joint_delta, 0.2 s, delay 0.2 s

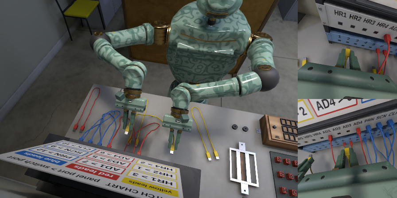R joints 117 56 -92 112 86 -85 -93, 629 -261 184, 71 0 -71, -1 -100 -1, 14. L joints 120 -3 -108 81 82 -85 -61, 645 -75 127, 76 0 -65, -1 -100 -1, 14. Torso joints 217. Base. Camera 899 -102 805, -55 -14 -82, -23 97 -2

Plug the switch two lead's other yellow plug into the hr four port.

R502500501501502498501486 L428473452418414577481486 T499 B500500500
